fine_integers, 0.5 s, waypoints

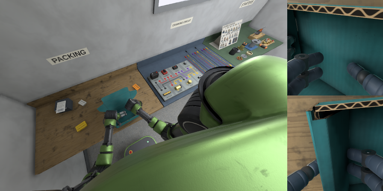R 439 -136 32, 17 10 -98, -5 99 9, 29, tips 0 -22 144, 12 24 146, -12 23 146. L 435 1 33, 19 -56 -81, 4 83 -56, 33, tips 0 25 145, 12 -24 146, -12 -24 146. Base. Camera 88 -32 920, 44 -24 -87, -48 -88 0
43923,-13647,3156,-647,29607,1471,2864,0,-2220,14368,1152,2391,14561,-1151,2317,14553,43531,55,3264,-217,28162,-8753,3252,0,2537,14540,1152,-2434,14643,-1152,-2417,14634,0,0,0

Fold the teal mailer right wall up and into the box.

44040,-14156,2722,-627,29626,1441,725,0,-1298,14143,1152,1154,14278,-1152,1170,14357,43297,222,2461,-230,28230,-8783,5488,0,4737,14749,1151,-2471,14651,-1152,-2454,14643,5,-7,0
